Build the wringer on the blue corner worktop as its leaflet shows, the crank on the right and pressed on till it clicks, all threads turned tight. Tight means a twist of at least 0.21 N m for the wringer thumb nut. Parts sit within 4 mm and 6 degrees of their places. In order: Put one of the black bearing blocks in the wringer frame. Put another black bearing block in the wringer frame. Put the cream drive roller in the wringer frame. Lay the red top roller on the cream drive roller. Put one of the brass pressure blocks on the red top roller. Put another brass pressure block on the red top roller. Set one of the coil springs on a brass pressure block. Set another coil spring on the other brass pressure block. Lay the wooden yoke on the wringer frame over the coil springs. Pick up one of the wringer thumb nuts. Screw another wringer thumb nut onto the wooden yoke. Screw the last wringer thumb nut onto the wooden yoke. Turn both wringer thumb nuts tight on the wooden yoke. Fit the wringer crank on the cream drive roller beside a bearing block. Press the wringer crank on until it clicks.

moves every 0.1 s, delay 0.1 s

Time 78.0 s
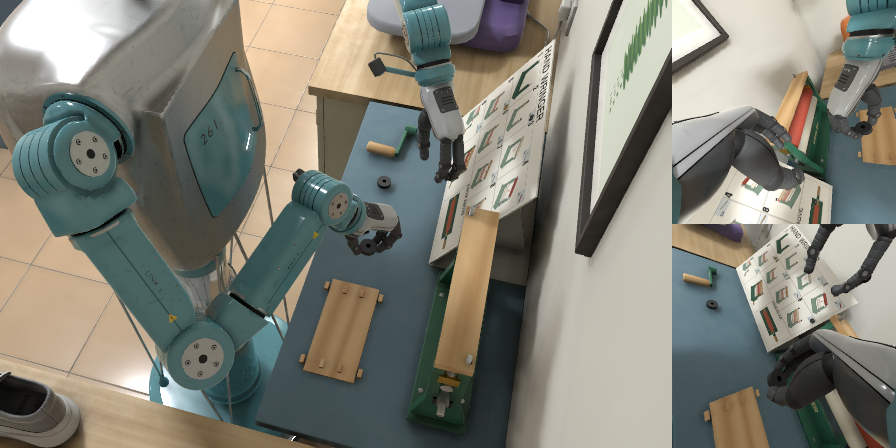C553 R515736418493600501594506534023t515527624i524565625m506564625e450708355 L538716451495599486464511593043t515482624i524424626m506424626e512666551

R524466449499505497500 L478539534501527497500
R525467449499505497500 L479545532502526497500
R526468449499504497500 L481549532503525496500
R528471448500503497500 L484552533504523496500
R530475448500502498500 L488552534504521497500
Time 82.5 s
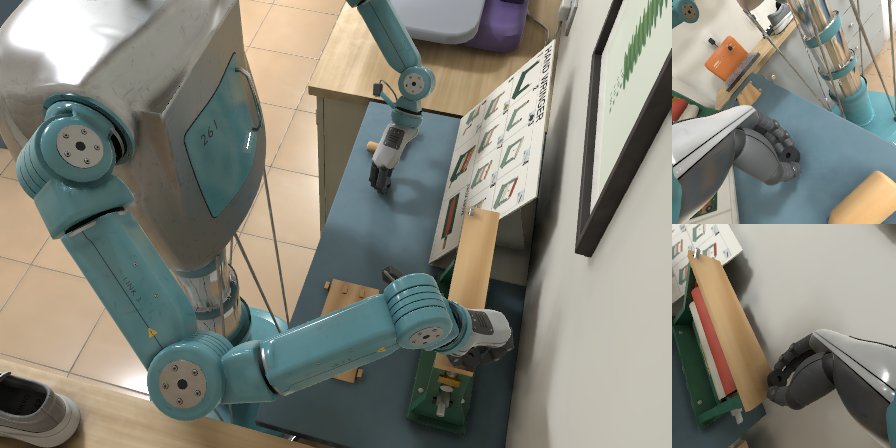C553 R547719361500600499597500524023t515527624i524565625m506564625e456690341 L525776492501600500544500590023t515473624i524436626m506435625e501685554

L503475494500500502500
L506463487501499504500e509484501
L511456475501497507500e516484492
L515453464501496508500
L518452458502496509500
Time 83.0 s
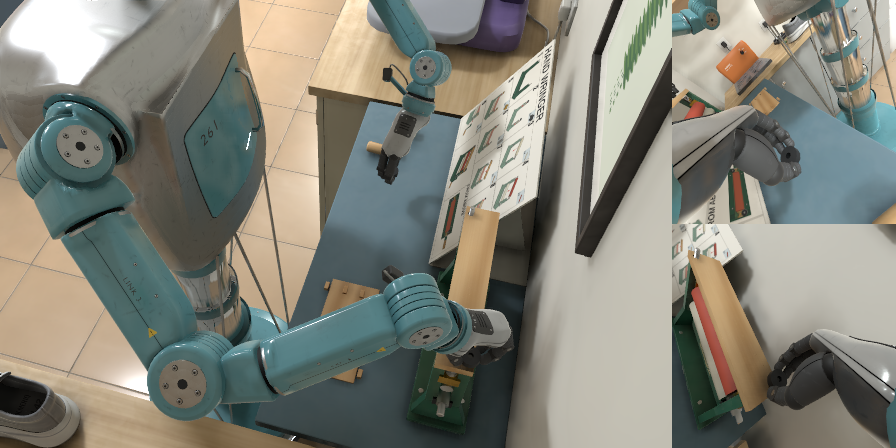C553 R547718361500600499597500524023t515527624i524565625m506564625e456690341 L529756482492600501540502591023t515473624i524436626m507435625e507678552

L519453457502496508500
L519453457502496507500
L519453457502496505500e523485467
L520453457501496503500e521482466
L520454457500496500500e518481467
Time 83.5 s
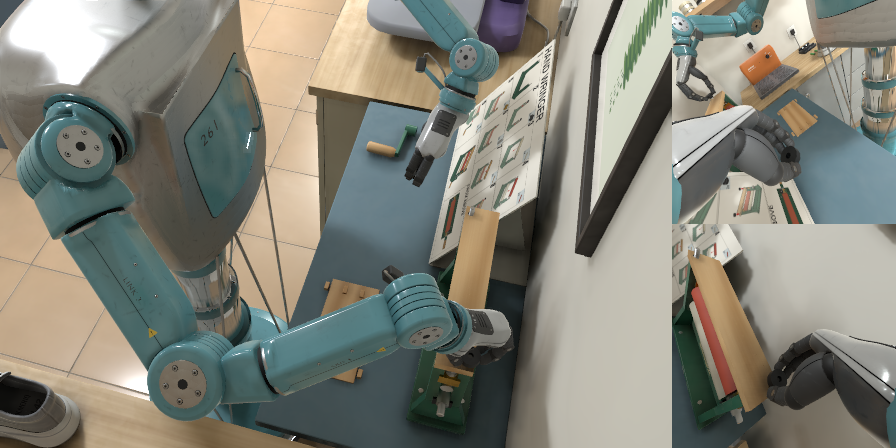C553 R547718361500600499597500524023t515527624i524565625m506564625e456690341 L539731459481598504533503594023t515473624i524436626m507435625e519671535

L520455456500496497500e516481465
L521458456499497494500e514480464
L524467455498497491500e511481463
L526480456498497489500
L522496466498498490500
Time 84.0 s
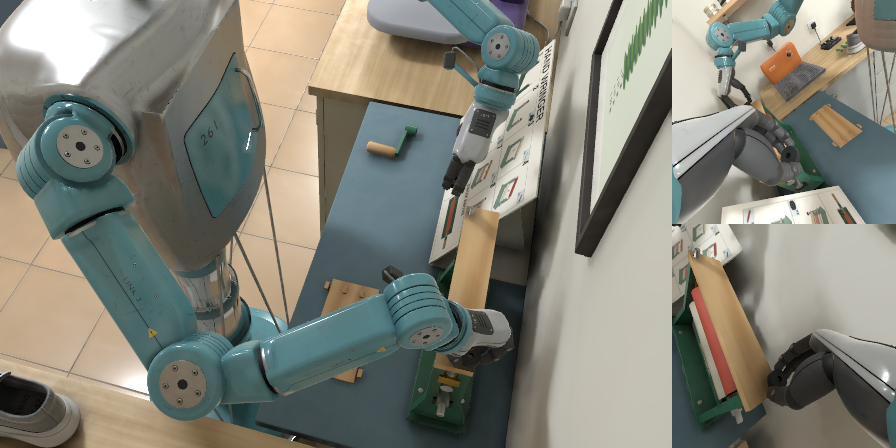C553 R547718361500600499597500524023t515527624i524565625m506564625e456690341 L551712435492600501528501596023t515473624i524436626m507435625e525662515

L516508478499499492500
L508509490499500495500
L503504497
hold
L500500500
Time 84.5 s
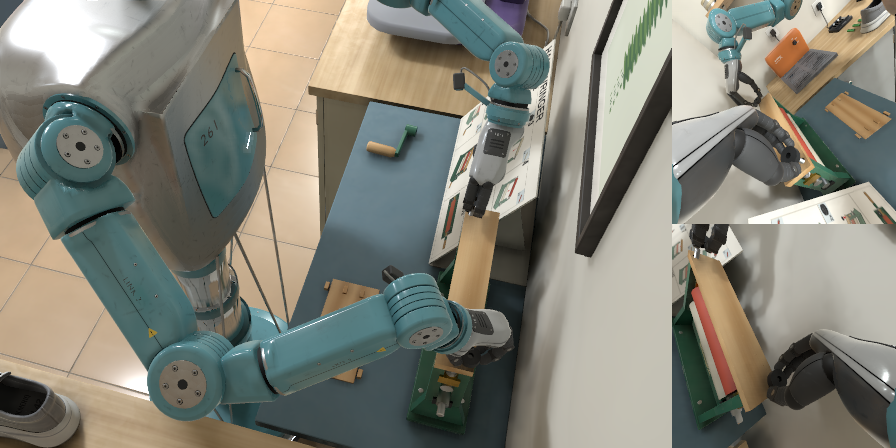C553 R547718361500600499597500524023t515527624i524565625m506564625e456690341 L556714429500600500527500596023t515473624i524436626m507435625e526663509

hold
L499503500
L498506500
L499507500
L500507500
L500507500
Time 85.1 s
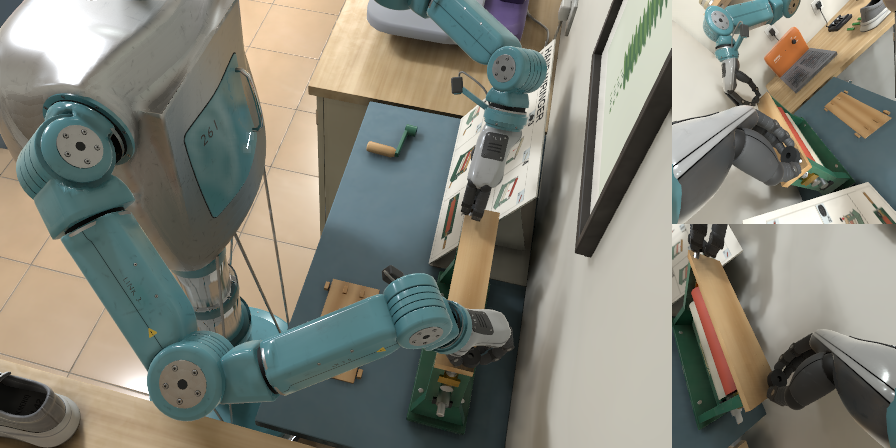C553 R547718361500600499597500524023t515527624i524565625m506564625e456690341 L556716428500600500527500596023t515473624i524436626m507435625e525664509

L499507500
hold
L500501500
L500500500
hold
Rt501508498i500496499 Lt501491499i499505499m500504499
Rt500503500i500499500m500499500 Lt500497500i500502500m500501500
Rt500499500i500501500m500501500 Lt500501500i500499500m500499500
Rt500499500i500501500m500501500 Li500499500m500499500
